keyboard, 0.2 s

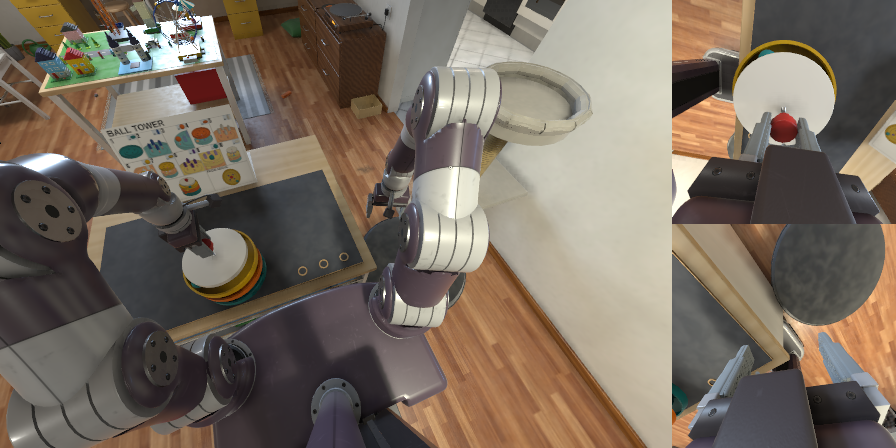R 158 649 420, 0 100 0, 100 0 -7, 94. L -343 568 267, 2 100 0, -40 1 92, 36. Base. Camera 1570, 0 86 51, 100 0 0

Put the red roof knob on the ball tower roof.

L> f11 s1 x10
